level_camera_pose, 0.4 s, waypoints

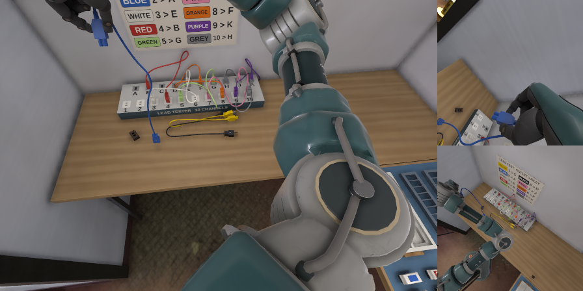R -224 196 385, -5 91 41, -99 -1 -11, 7, tips 17 31 124, 15 61 125, 7 45 63, -10 43 55, -22 42 51. Base. Head -45 57. Camera 694, 0 84 54, 100 0 0
R444549346495591541401499489007t500500500i500500500m500500500r500500500l500500500 B500500500 E500500

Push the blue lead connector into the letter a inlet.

R443563348505593536401500515000t501516495i503485495r500501500
